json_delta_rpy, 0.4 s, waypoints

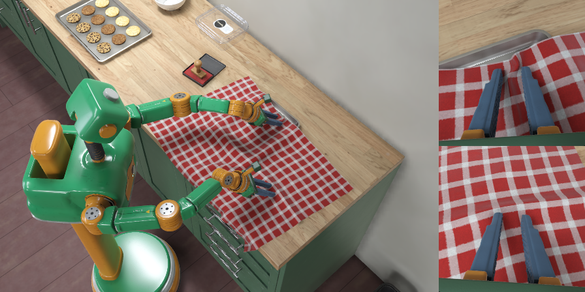R 587 35 926, 66 25 -71, 36 -93 0, 24. L 604 328 930, 63 35 -69, 48 -88 0, 25. Camera 519 -808 2439, -6 55 -83, 100 8 -2

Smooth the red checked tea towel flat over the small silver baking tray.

{"right": {"position": {"x": 0.8, "y": -0.5, "z": -1.6}, "rotation": {"roll": -0.1, "pitch": 0.2, "yaw": 0.0}}, "left": {"position": {"x": 3.5, "y": -7.2, "z": -2.6}, "rotation": {"roll": 0.0, "pitch": 0.2, "yaw": -0.6}, "grip": 0.11}}
